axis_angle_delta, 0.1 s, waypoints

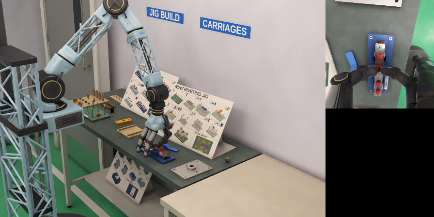R 456 -333 55, 1 0 -100, -100 3 -1, 6, tips 0 -17 158, 30 96 176, 0 12 160, -30 96 176. Base. Camera -753 -1840 1011, 59 72 -36, 77 -64 0

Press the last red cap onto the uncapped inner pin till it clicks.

position: 0.0 0.0 -0.8; rotation: -0.40 -0.23 0.89 0.4; gripper: 0.0; thumb: 0.0 1.7 -1.1; index: 0.0 0.1 -0.1; middle: 0.0 -2.6 -1.8; ring: 0.0 -0.1 0.0
base: 0.0 0.0 0.0
